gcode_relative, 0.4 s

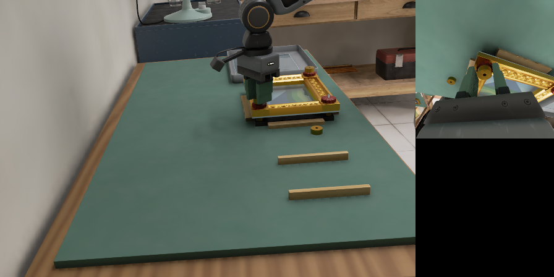R 562 184 90, 0 0 -100, 75 -67 0, 31. Base. Camera 359 1165 448, 30 -86 -42, -95 -29 -8

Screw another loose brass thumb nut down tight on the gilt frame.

G91 G1 X0.0 Y0.4 Z-0.3 A0.0 B0.0 C51.2 S30.5
